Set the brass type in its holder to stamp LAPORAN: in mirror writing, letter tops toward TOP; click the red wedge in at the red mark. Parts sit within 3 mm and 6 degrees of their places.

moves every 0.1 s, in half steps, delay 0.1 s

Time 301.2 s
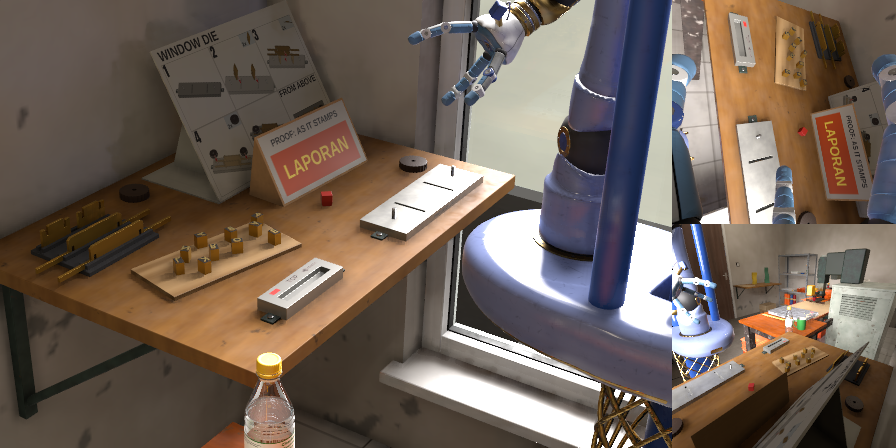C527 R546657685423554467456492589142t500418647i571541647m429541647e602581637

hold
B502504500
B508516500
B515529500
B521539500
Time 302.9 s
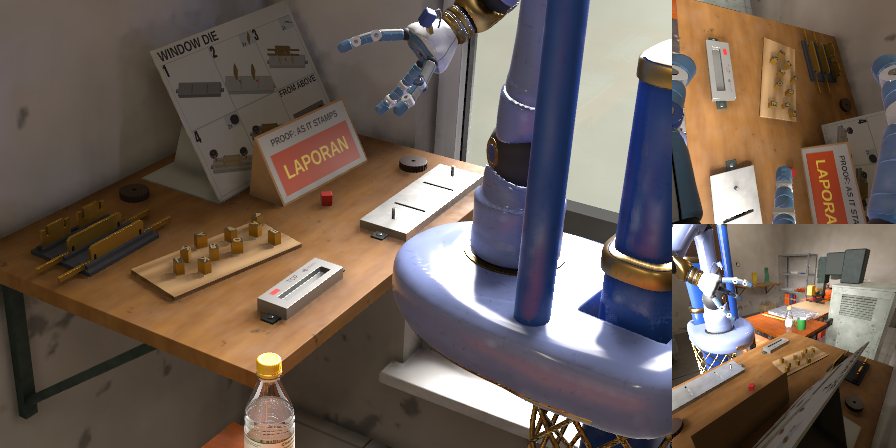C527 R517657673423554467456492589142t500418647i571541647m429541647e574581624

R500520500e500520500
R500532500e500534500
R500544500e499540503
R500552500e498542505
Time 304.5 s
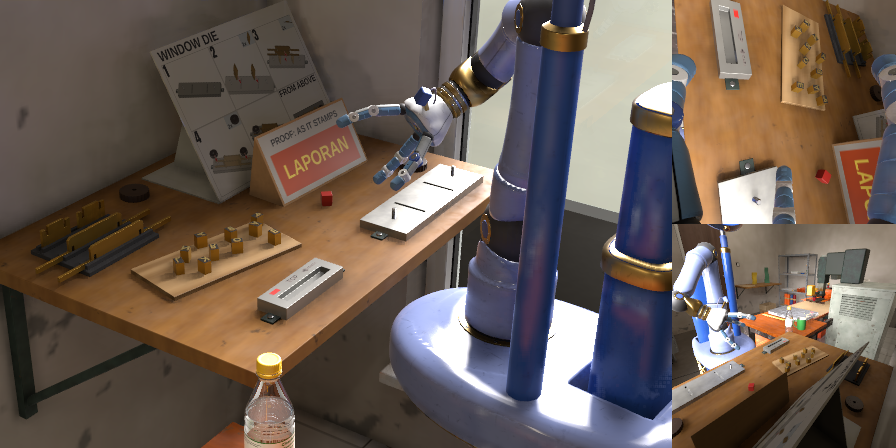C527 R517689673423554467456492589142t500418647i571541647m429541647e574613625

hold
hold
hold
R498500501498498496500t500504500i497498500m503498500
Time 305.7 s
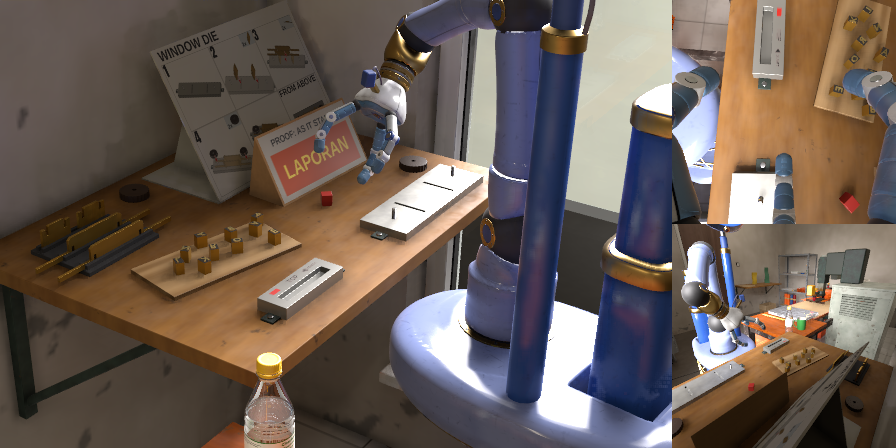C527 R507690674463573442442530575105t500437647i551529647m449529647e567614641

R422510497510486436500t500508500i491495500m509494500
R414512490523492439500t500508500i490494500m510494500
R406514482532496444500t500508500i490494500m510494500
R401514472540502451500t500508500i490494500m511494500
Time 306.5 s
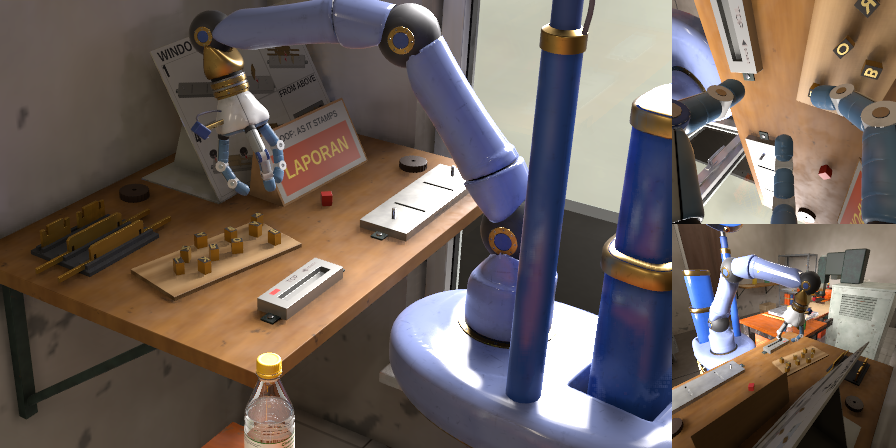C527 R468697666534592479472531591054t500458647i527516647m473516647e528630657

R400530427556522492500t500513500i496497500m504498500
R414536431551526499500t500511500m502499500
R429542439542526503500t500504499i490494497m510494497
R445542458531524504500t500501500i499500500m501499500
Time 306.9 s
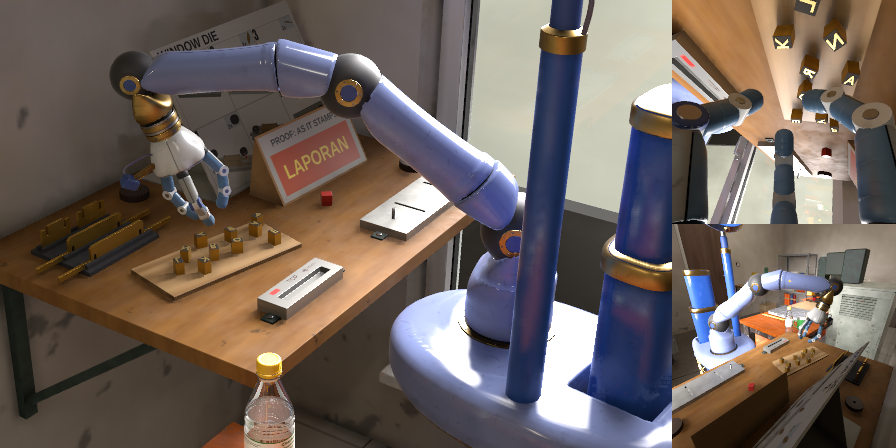C527 R447704651540591509490495599035t500473647i522512647m478513647e506645643

R460540473522522504500t500504499i495498498m504497498
R473532487513518504500t500512496i489494494m510494494
R487522496507510505500t500500501i502501501m498501501
R496510500504504503500t500497502i506503503m494504503
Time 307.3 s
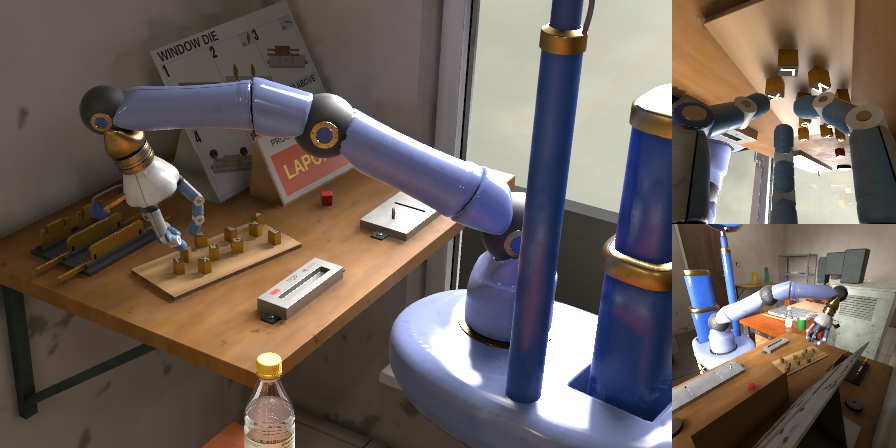C527 R439712646539591516505480598017t500480644i513508643m487507643e497658635

R498502501
R498500501
hold
hold
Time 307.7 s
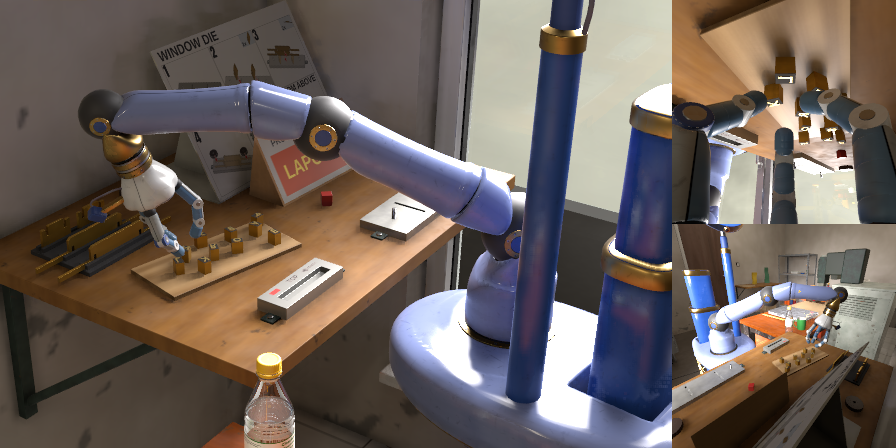C527 R439712646539591517506479598032t500475647i521512647m479512647e496659635

hold
R504504503
R506512504
R507520505500498500500
R504524504
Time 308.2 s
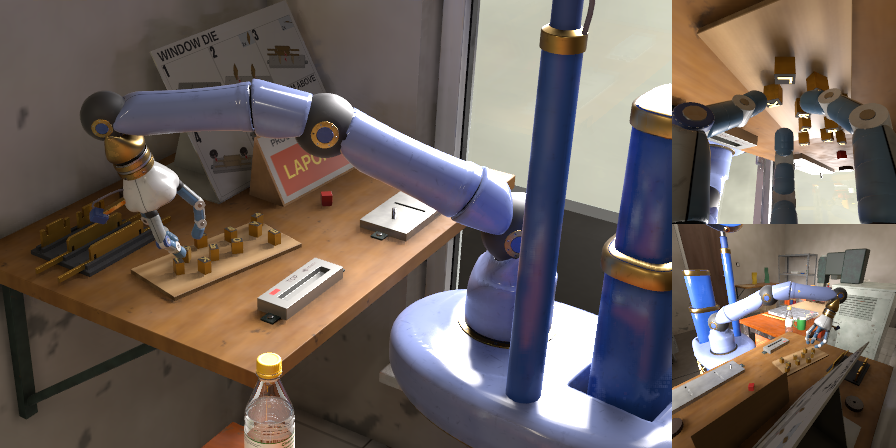C527 R440714647539591517506479598033t500475647i521512647m479512647e497658635

R504528503
R500528500
R500520500
R500514500
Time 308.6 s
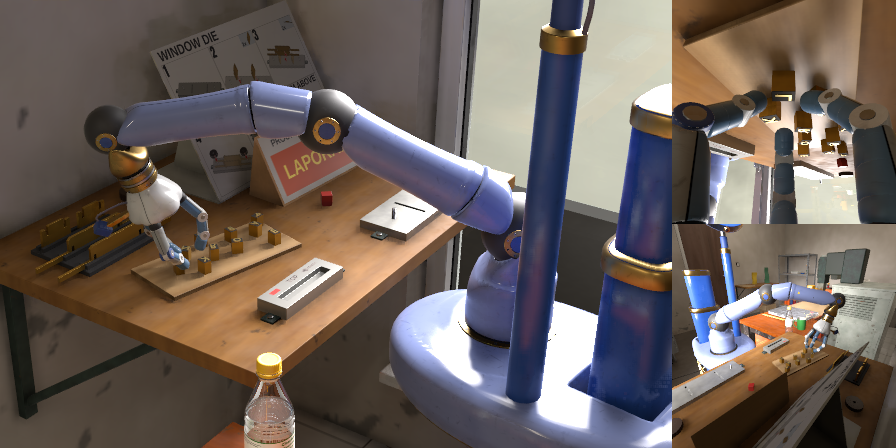C527 R440720647539590518505479598033t500475647i521512647m479512647e497657635

hold
R500502500
hold
hold
Rt500504500i497498500m503498500
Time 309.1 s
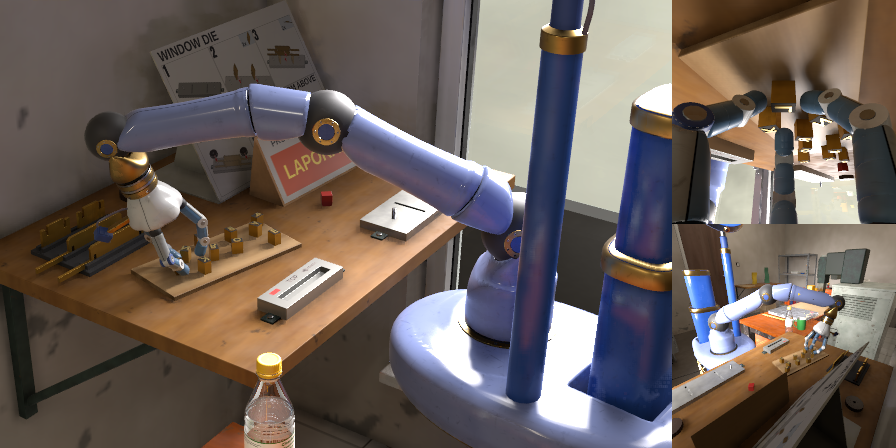C527 R440722647539591518505479598033t500475647i521512647m479512647e497657635

Rt500506500i495497500m505497500
Rt500506500i495497500
Rt500506500i495497500m505497500
Rt500503499i497498499m503498499
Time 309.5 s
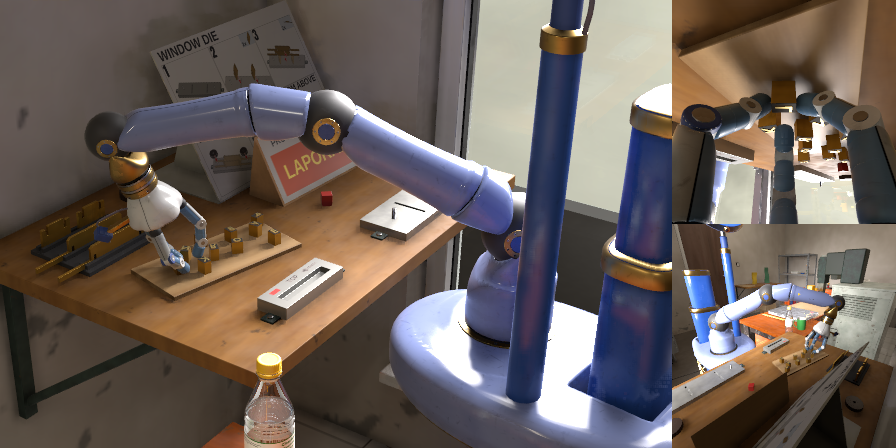C527 R440721647539591517505479598023t500481647i517510647m483510647e497657635

Rt500504497i494496496m505497497
R500498500i494496496
R500492500t500506498i493495497m505497498
R500484500i495495498
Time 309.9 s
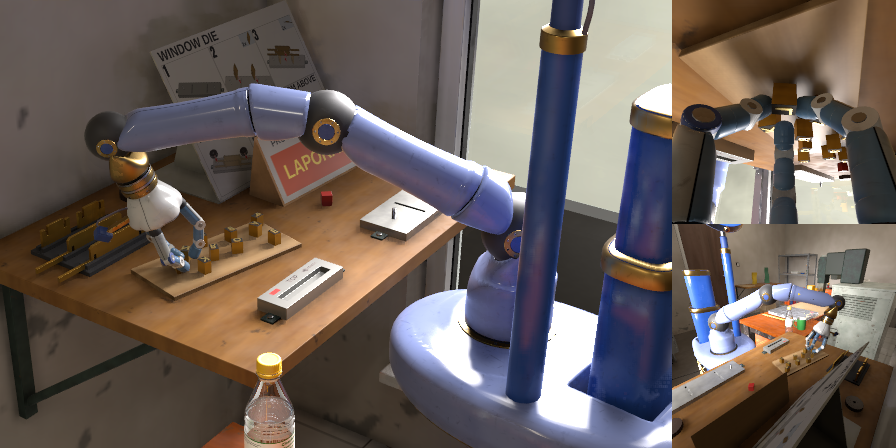C527 R440721647539591517505479598017t500482646i514510646m488507644e497657635

R500472500m502499500
R502462499500498500500i496493497
R504458498500492500500
R505458497500484500500
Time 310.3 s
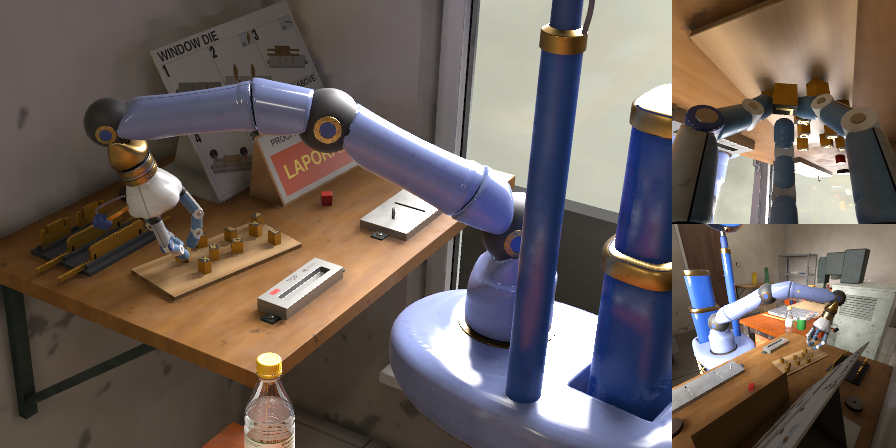C527 R440715647538591518504479598014t500483647i514510647m491506644e498656635

R509470495500468500500
R513482491500452500500
R518490487500436500500
R521496485500422500500
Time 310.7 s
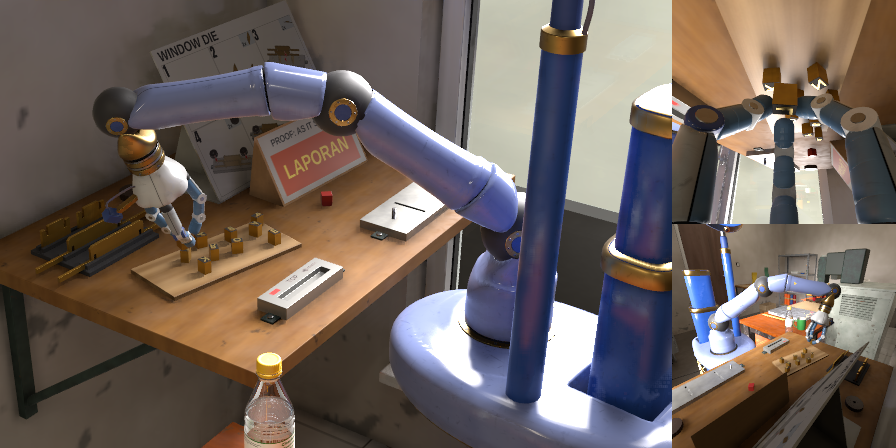C527 R442709646531591528476479595014t500483647i514510647m491506644e503648633

R524498486500416500500
R526498485500416500500
R524498486500416500500
R524498486500416500500
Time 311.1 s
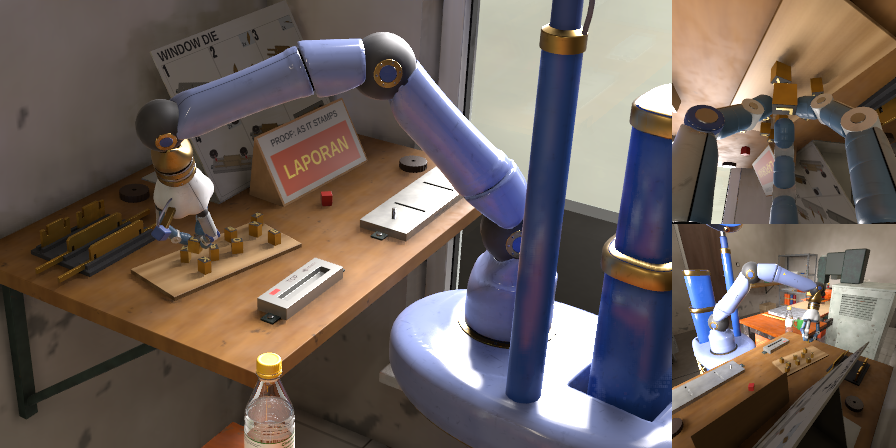C527 R447709643509591542424479562014t500483647i514510646m491506644e517633631

R525498487498416501500
R525498487498414501500i497493498
R526498489500414500500
R526498489499416498500
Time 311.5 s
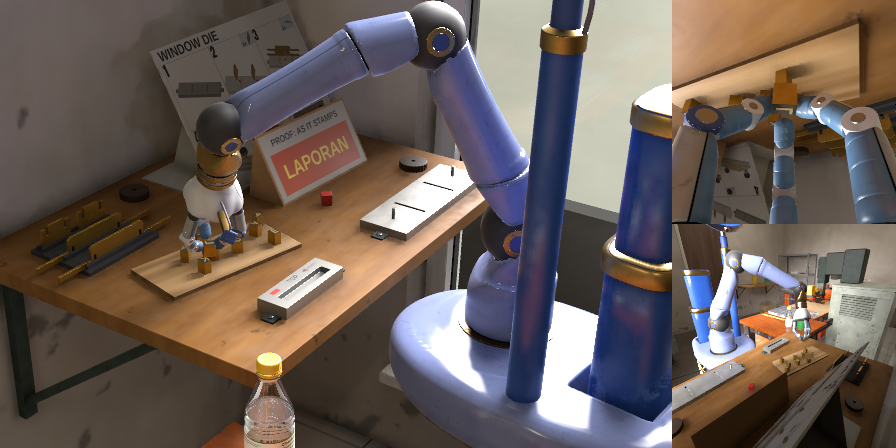C527 R451709640481590538402479503015t500483647i515510647m491506644e534622632

R524498490499416498500
R522500491497416499500
R521500489497416499500
R520498490500420500500
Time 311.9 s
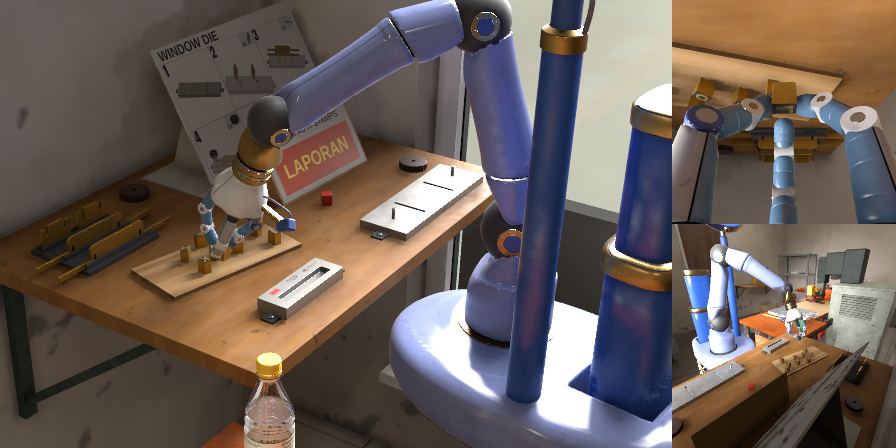C527 R456709637463591520420479444015t500483647i515509647m491506644e550616634

R517498494500430500500
R513500495500444500500
R507500496499462498500
R504498498499476498500
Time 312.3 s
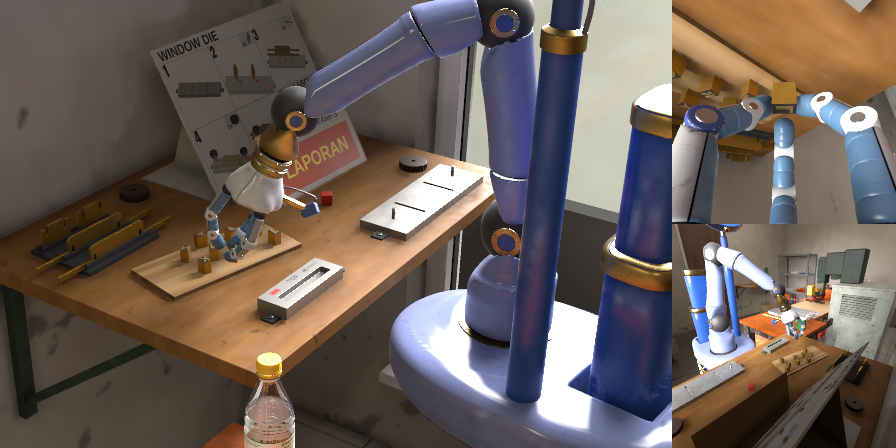C527 R459709635457590501454479413015t500483647i515509647m491506644e558615634

R502498499498488501500
hold
hold
hold
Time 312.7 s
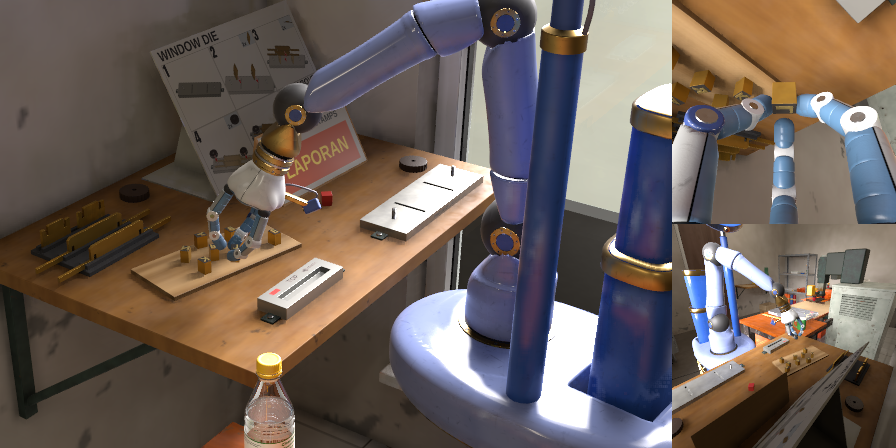C527 R459709635457590497461479410015t500483647i515509647m491506644e558614634

R500500500 B499498500
B495490500
B489480500
B483471500
B480465500
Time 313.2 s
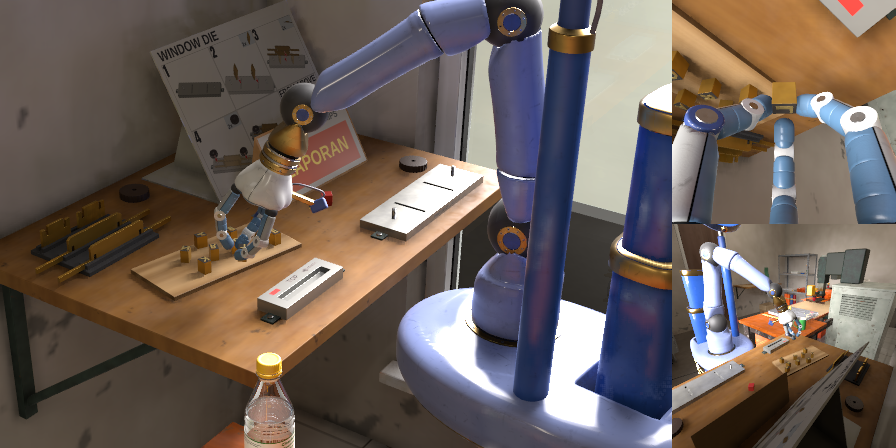C527 R464709637458590497461479410015t500483647i515509647m491506644e563614636

B479462500
B479463500
B482467500
B486475500
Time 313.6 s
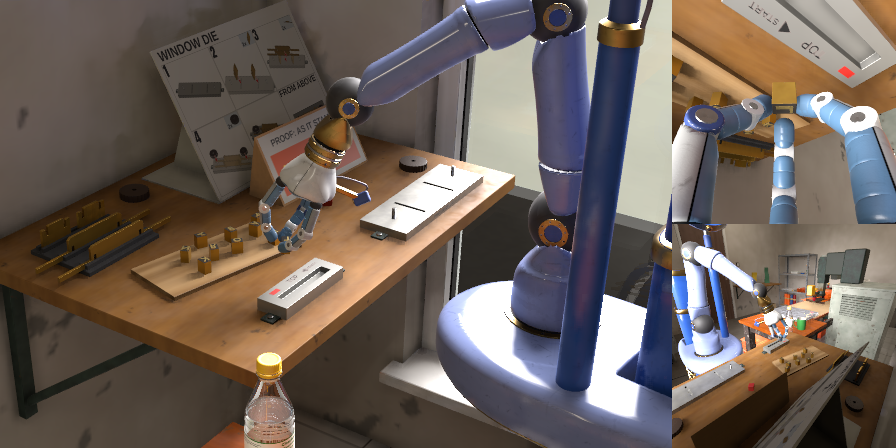C527 R481709643457590497461479410015t500483647i515509647m491506644e580614643

B491485500
hold
Ri495493497
hold
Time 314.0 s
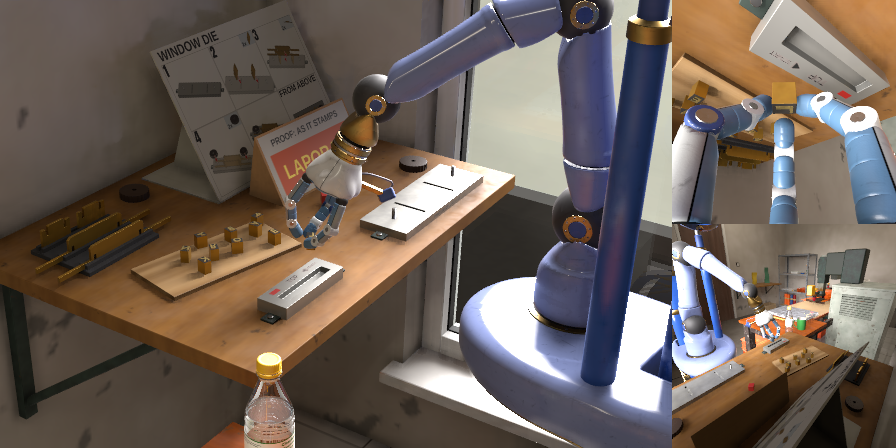C527 R489709646457590497461479410015t500483647i515509647m491506644e588614645

hold
hold
hold
R502500499500492500500
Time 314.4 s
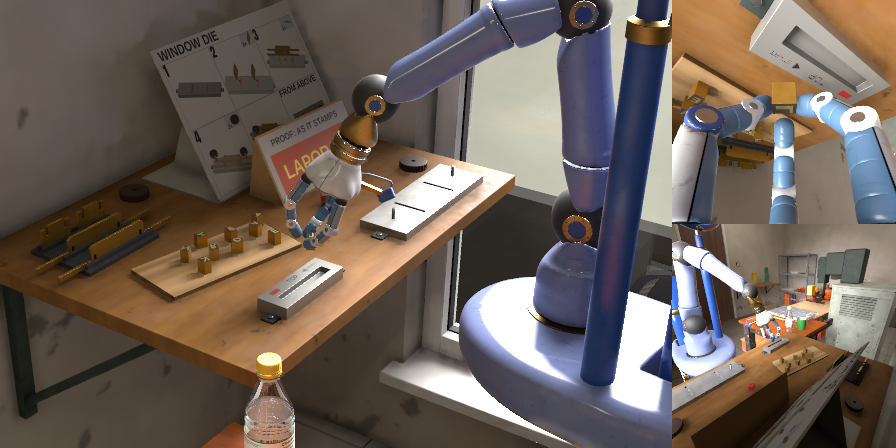C527 R489709646457590497461479410015t500483647i515509647m491506644e588614646

R504498498500484500500
R507498496500470500500
R512500496500456500500
R515500495500440500500
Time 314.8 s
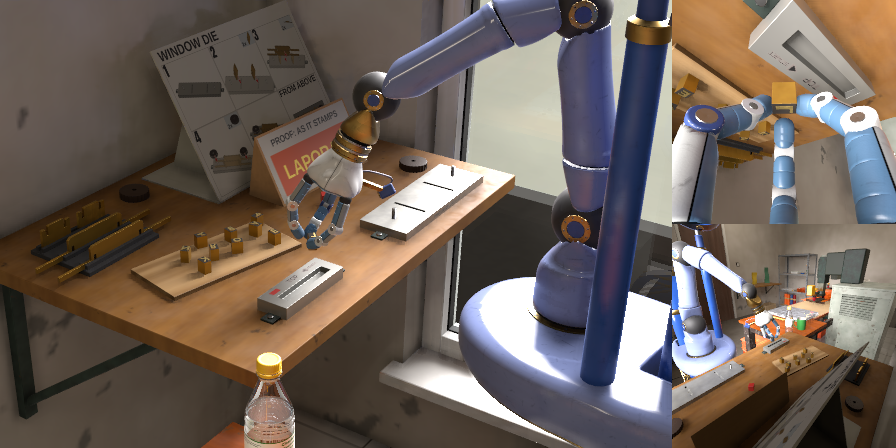C527 R490709645459590490477479405015t500483647i515509647m491506644e588614646

R514502493500428500500
R513506491500428500500
R513510491500434500500
R512514494498448501500
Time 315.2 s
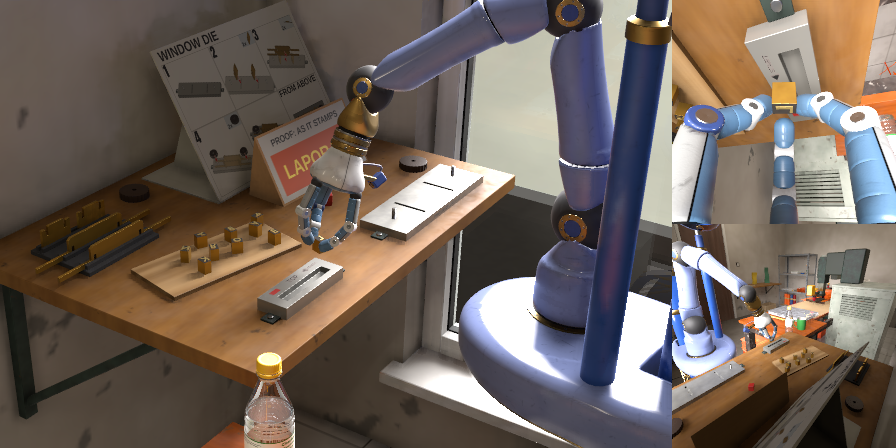C527 R493710643469591471526479406015t500483647i515509647m491506644e585615649

R507516496497462499500
R504512498500478500500
R502508499500490500500
hold
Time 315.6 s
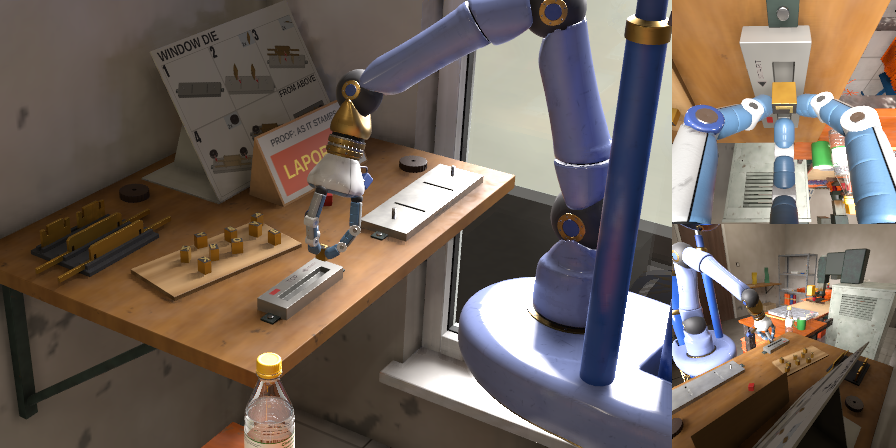C527 R495713642477590464548479415015t500483647i515509647m491506644e580617654

hold
hold
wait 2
R497508499504502496500
R495516498507504492500
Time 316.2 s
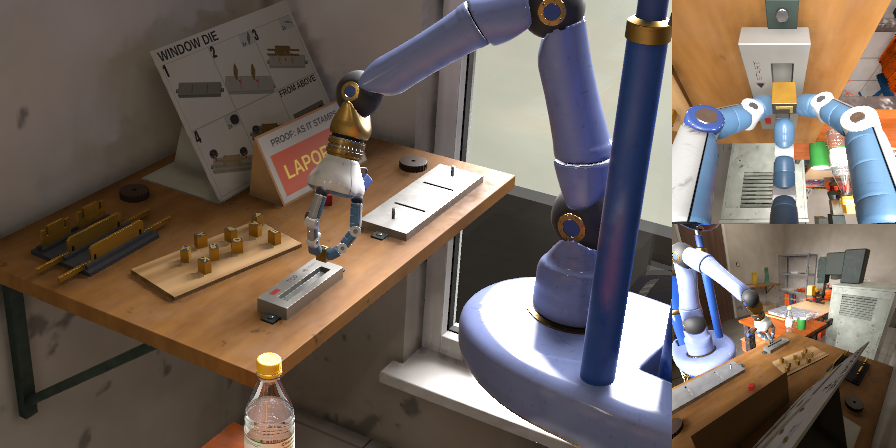C527 R495713642477590463549478415015t500483647i515509647m491506644e580617654

R496516500
R501514502
R503512501
R500508500
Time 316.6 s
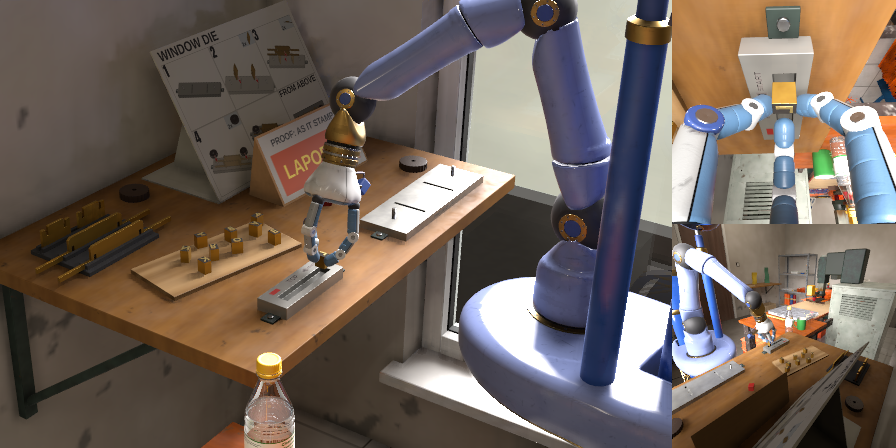C527 R494717642480592467547479414015t500483647i515509647m491506644e577618655

R500506500
R500506500
R500506500
R501506502
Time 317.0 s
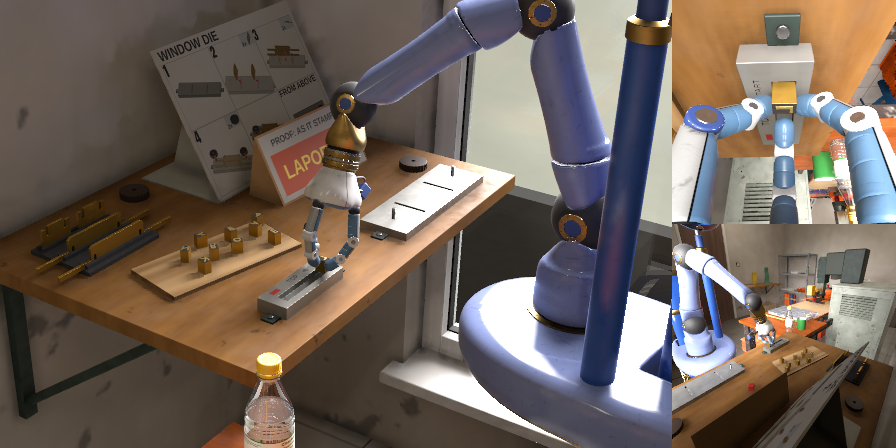C527 R494718642480592467547479414015t500483647i515509647m491506644e576618656

hold
R501502502
R501500502
hold
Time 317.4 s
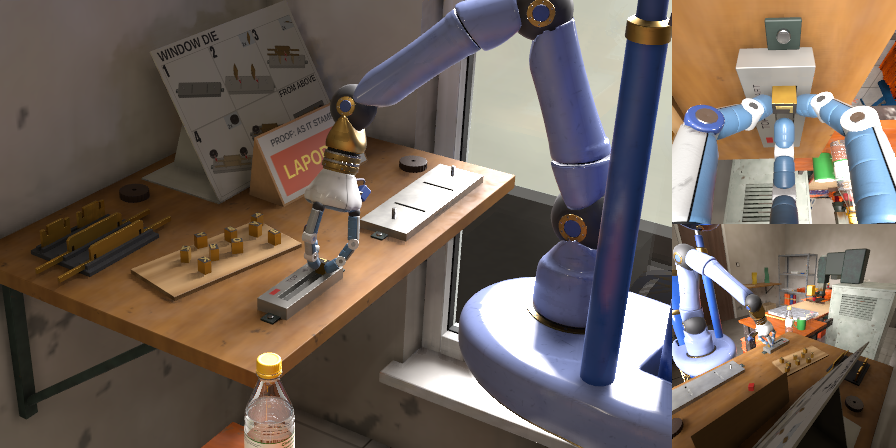C527 R494719642480592467547479414015t500483647i515509647m491506644e576618656

hold
Rt500503499i496495497
Rt500501500i498498499
Rt500499500i501500500
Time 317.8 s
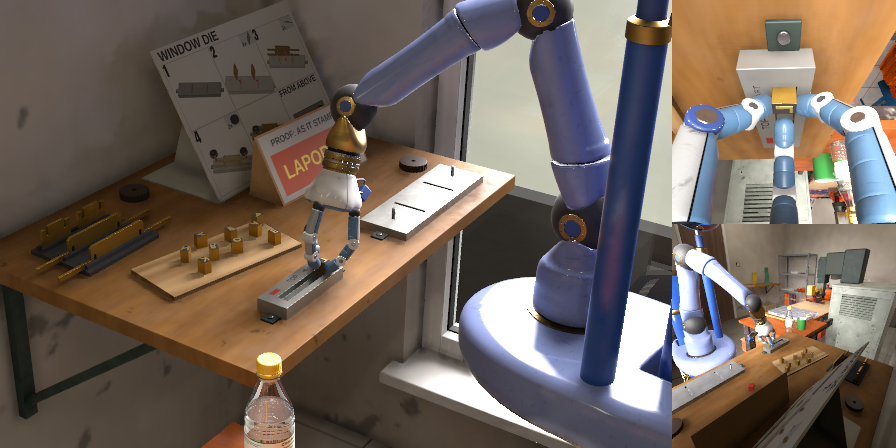C527 R495719642480592467547479414015t500482647i515509647m491506644e576618656

Rt500499500i501501500m499501500
Rt500498500i502501500m498501500
Rt500497500i502501500m497502500
Rt500495500i504502500m494503501
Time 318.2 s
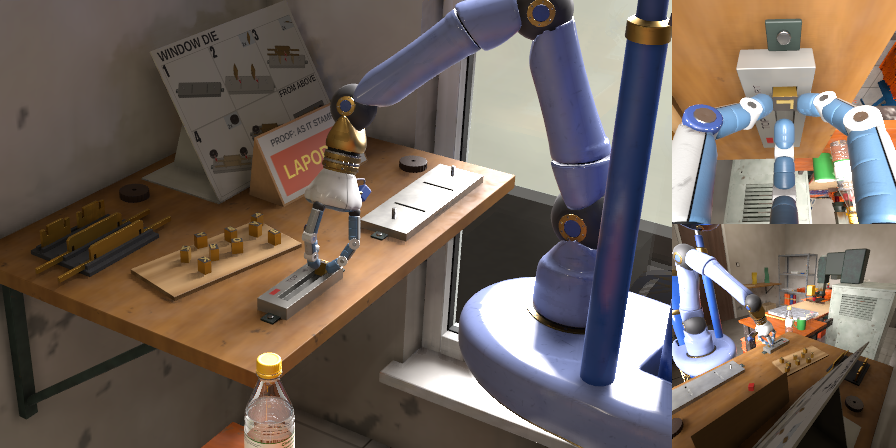C527 R495719642480592467547479414018t500481647i517511647m490506644e576618656

Rt500494500i503501500m493504502
Rt500495500i502500499m494503502
Rt500496500i500500499m495502501
Rm497502501
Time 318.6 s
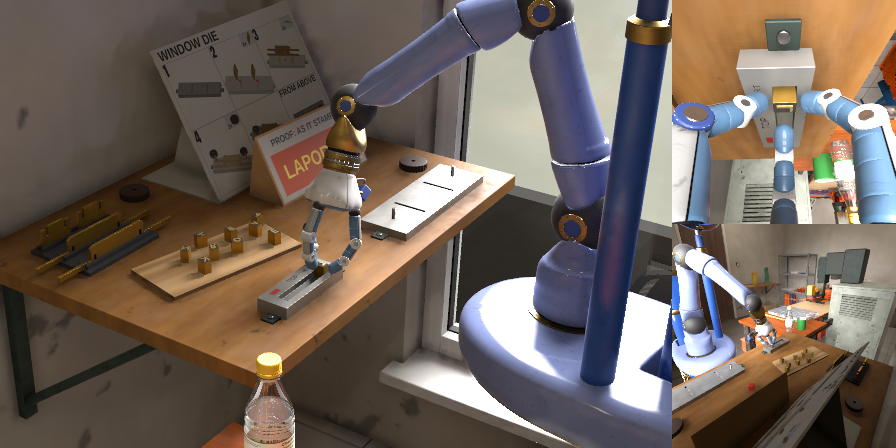C527 R495719642480592467547479414029t500476646i520512647m483510646e576618656

R500496500
R500490500
R501480502t500501500
R496470506t500502500
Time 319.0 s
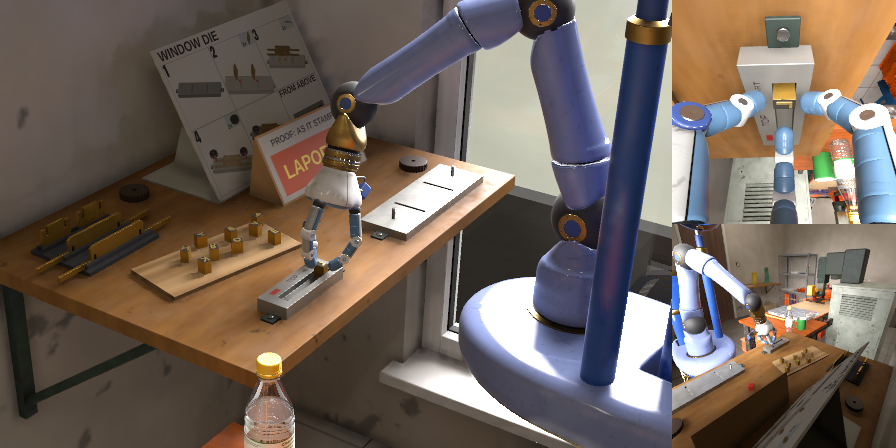C527 R495718642480592467547479414031t500474646i520512646m481511646e577618656

R486466516498498501500t500502500
R475466531496496502500
R459472552495494503500
R446482570496490504500
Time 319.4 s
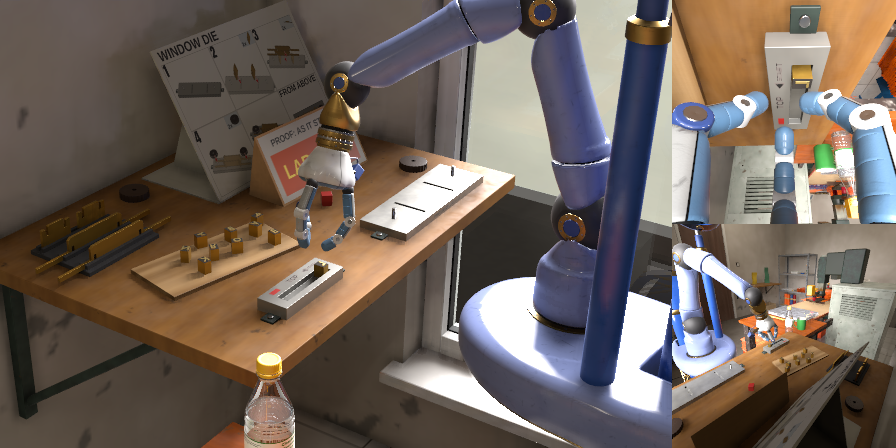C527 R491711647479591465548478415030t500476646i520512646m481512647e577618656

R433494585494488505500
R427500595492488506500
R430508592492490506500
R439516578492492506500
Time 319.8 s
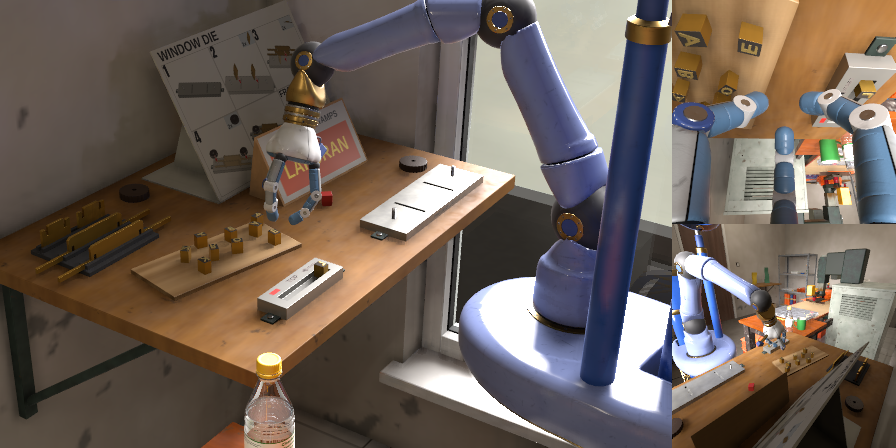C527 R476709666480589458556476421030t500476646i520512646m481512647e565626669

R452520560494494505500
R468520543497496504500
R482514522499498503500
R491508509
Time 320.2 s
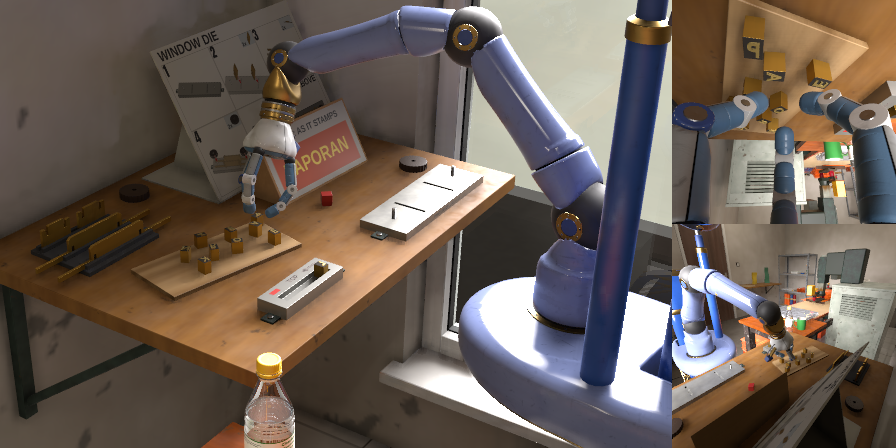C527 R467713678480587454561474425030t500476646i520512646m481512647e555637680

R497504504501500502500
hold
hold
hold
R496506497
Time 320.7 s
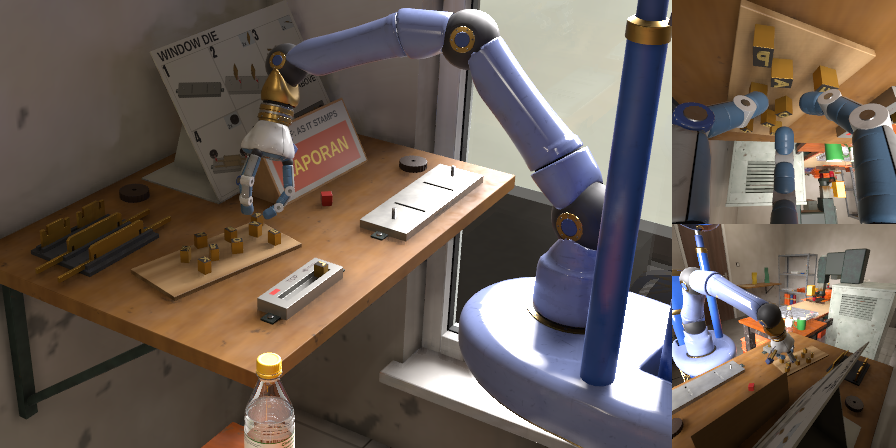C527 R467714679480586454561475425030t500476646i520512646m481512647e554639682

R496514496
R496522497
R499526498
R500524500
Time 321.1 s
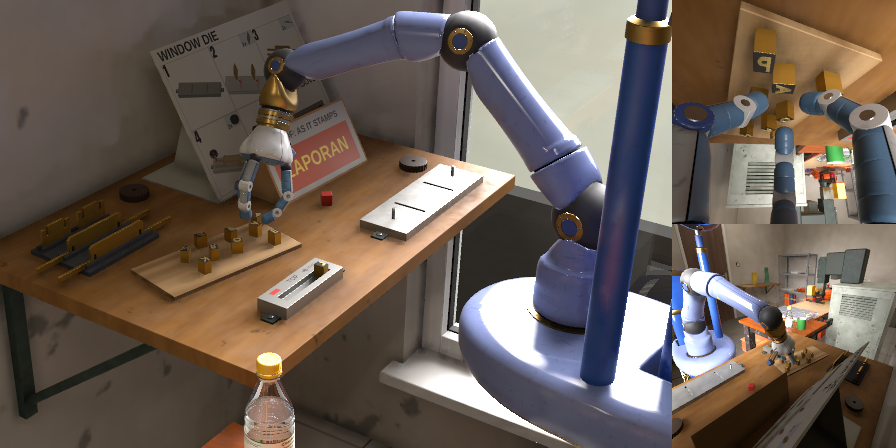C527 R466717678480586454561475425030t500476646i520512646m481512647e553640682

R500516500
R500508500
hold
hold
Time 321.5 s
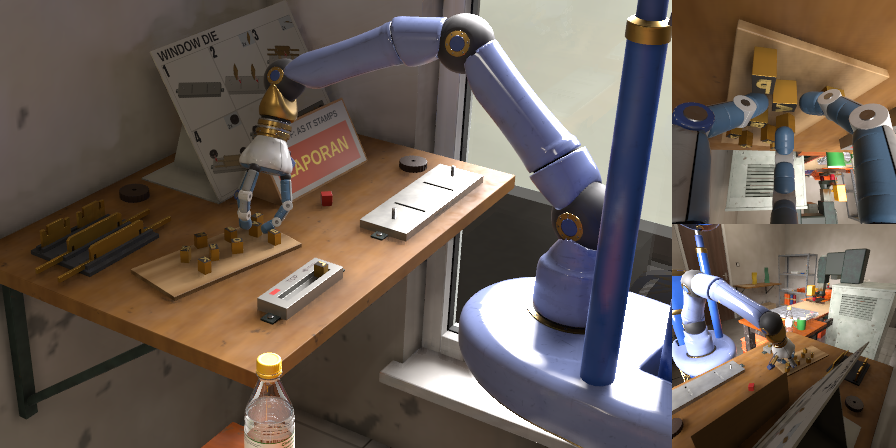C527 R466721678480586454561475425030t500476646i520512646m481512647e552641683

hold
Rt500504500i496498500m504497500
hold
Rt500504500i496497500m504497500
Rt500504500i496497500m504498500
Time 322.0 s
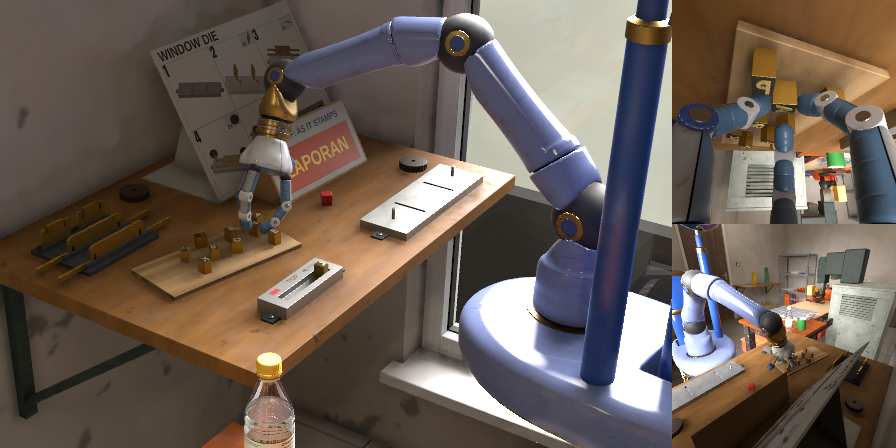C527 R466721678479586454561475425023t500480646i517510646m484509647e552641683

Rt500504500
Rt500502499i496498498m504498498
Rt500503498i495497497m504498497
Rt500505498i493495497m505497498
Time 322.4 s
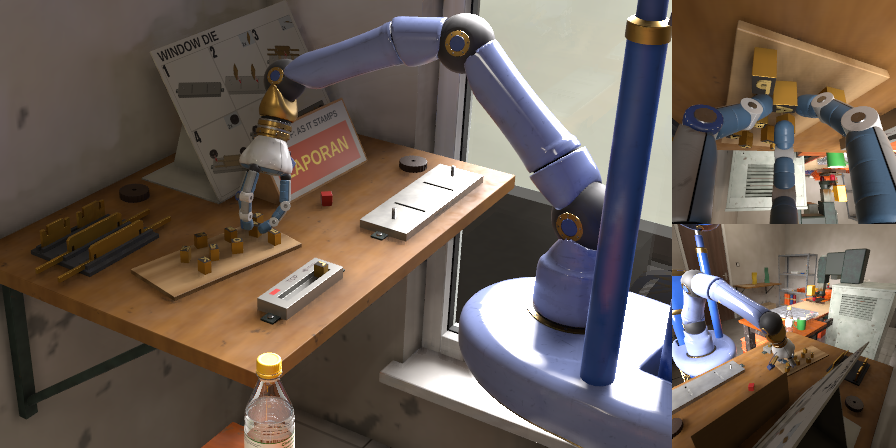C527 R466721678479587454561475425018t500481647i515510647m488507646e552641683

R500496500t500506498i495495498
R500490500
R500480500
R500468500
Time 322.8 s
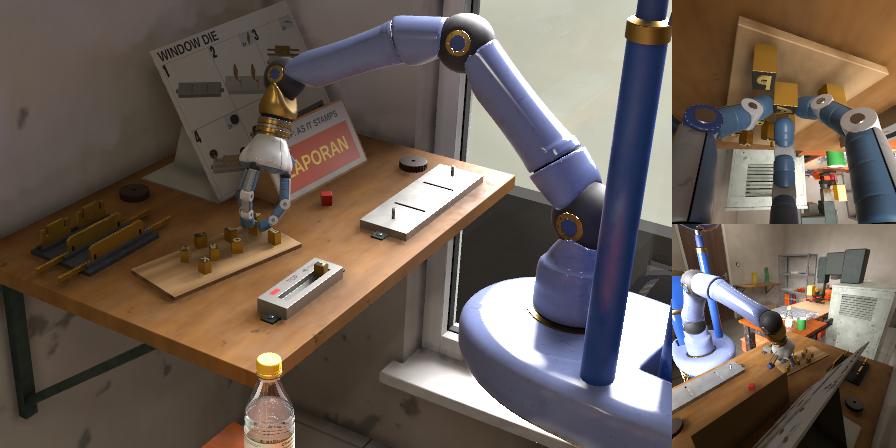C527 R466720678479586454561475425014t500482646i514510647m492505644e552641682

R504460498500504500500
R504458496500510500500
R508464489500522500500i496493497
R514476484498536501500
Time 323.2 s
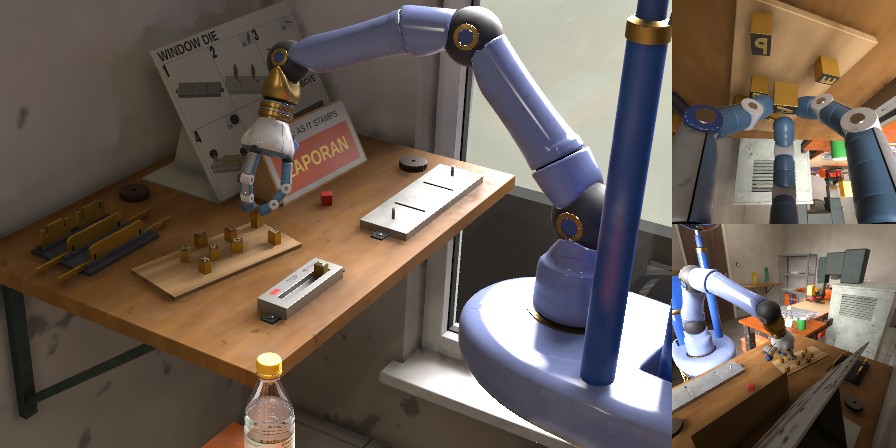C527 R466711678477587456556475421014t500482646i514510647m492505644e555637680

R520486477498552501500
R523494470500568500500
R527498464502578499500
R529498461501582497500
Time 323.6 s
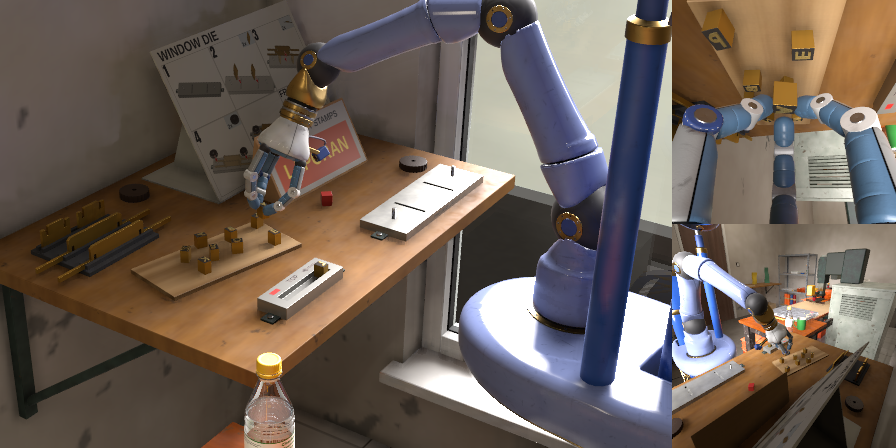C527 R470709672459586469518475405014t500482647i514509647m492505644e566626671

R528498463499582498500
R527500464502578499500
R525500465502576499500
R521498467500574500500
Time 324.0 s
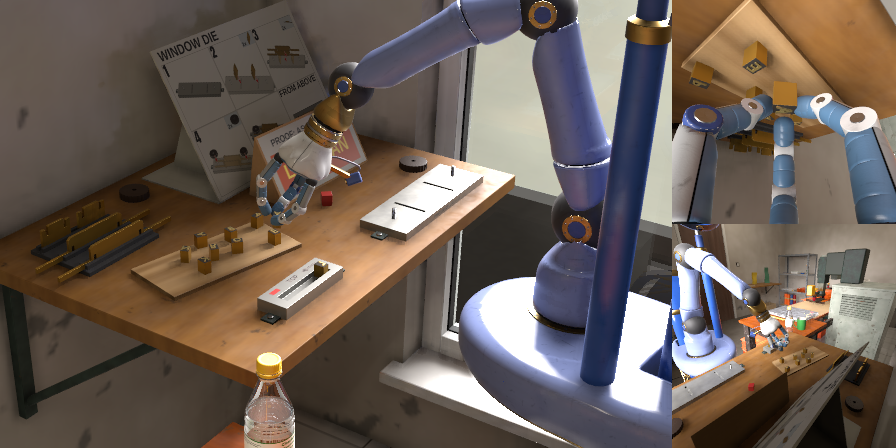C527 R476709665450586498460475412014t500482647i514509647m492505644e577617653

R520500468499572498500e511496445
R520500465501574497500e498500447
R520498463504580498500
R519496466504582498500
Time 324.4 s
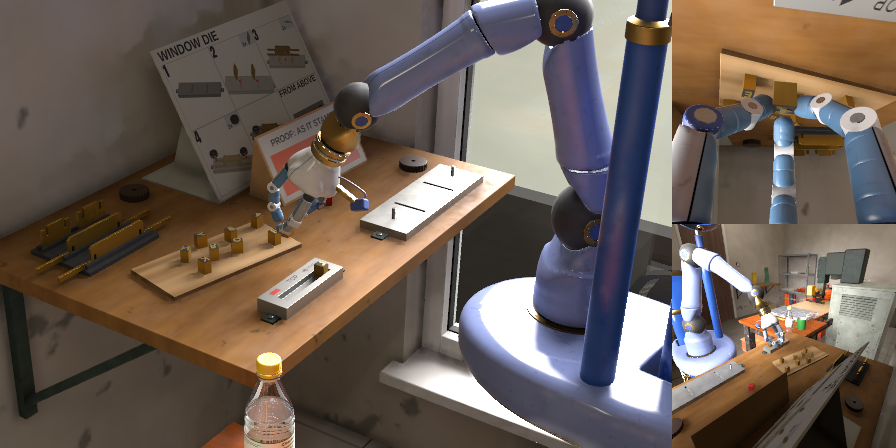C527 R480709658456587523420474446014t500482647i514509647m492505644e580616642

R519498466504584498500
R520500465504586498500
R520500465502586499500
R520500465501584497500
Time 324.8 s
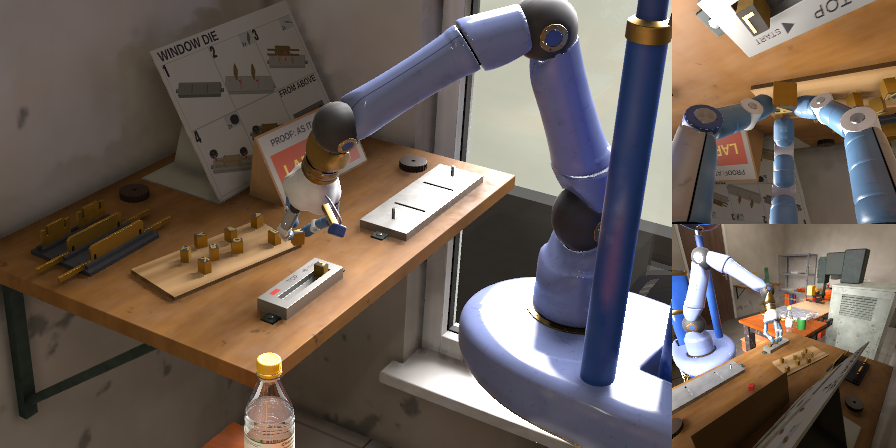C527 R486709651478587545403474503014t500482647i514509647m492505644e573618634

R520500465501584497500
R519504466501580497500e445536458
R517508471501572497500
R513512478501556497500
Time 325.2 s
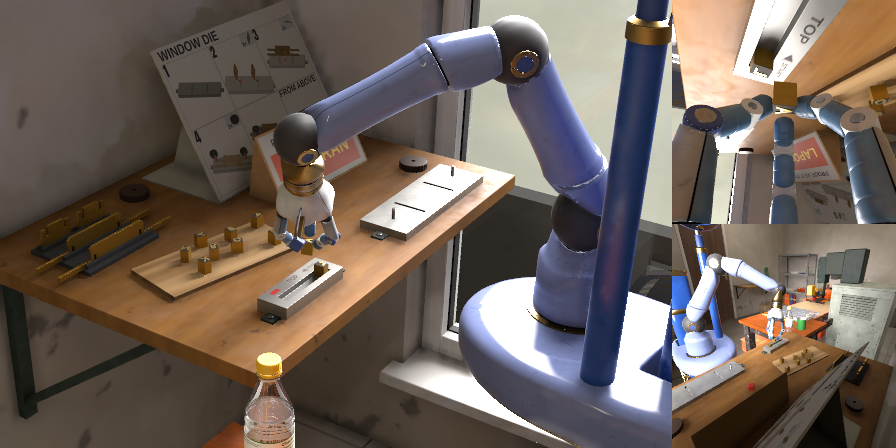C527 R491710643508587549423474558014t500482647i514509647m492505644e562625625

R510516484501540497500
R506514490501524497500
R503510496500512500500
hold
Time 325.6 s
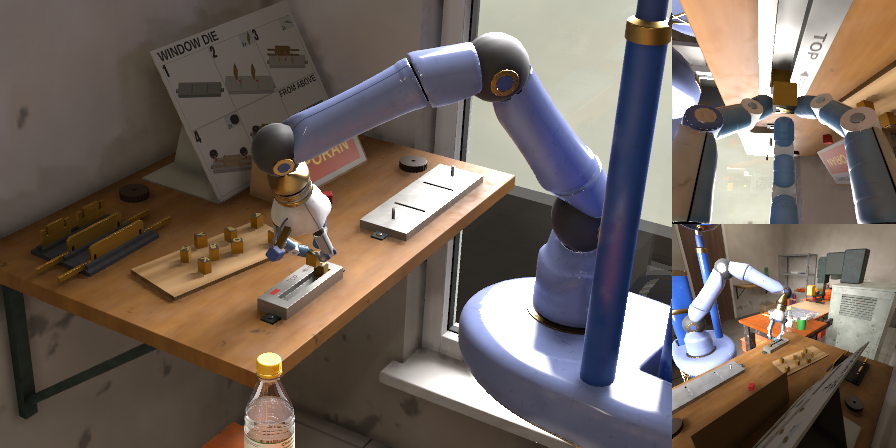C527 R493713640522586546440475576014t500482647i514509647m492505644e556630622

hold
R500498500499500498500
hold
R500500500500500500500i497493497
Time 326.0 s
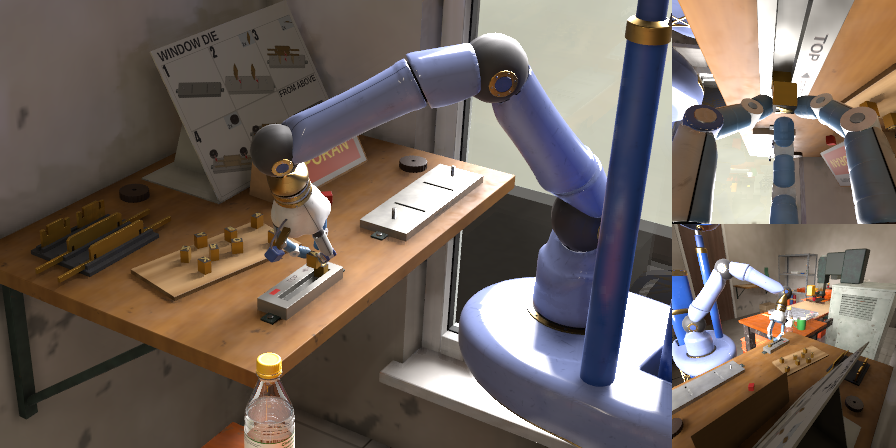C527 R493713640523586545441475577014t500482647i514509647m492505644e555630622

hold
R501502502
R503506505497500499500
R505508506
